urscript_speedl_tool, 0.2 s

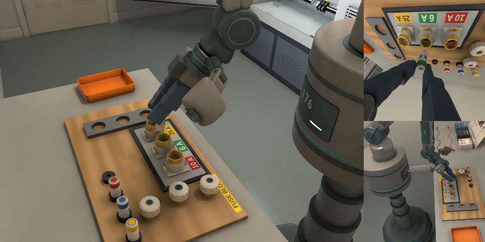R -53 435 600, -62 78 -9, 13 0 -99, 20. Camera 566, 0 60 80, 100 0 0

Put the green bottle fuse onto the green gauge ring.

speedl(in_tool([0.033, -0.010, 0.005, 0.00, 0.00, 0.00]), a=5)
rq_move(210)
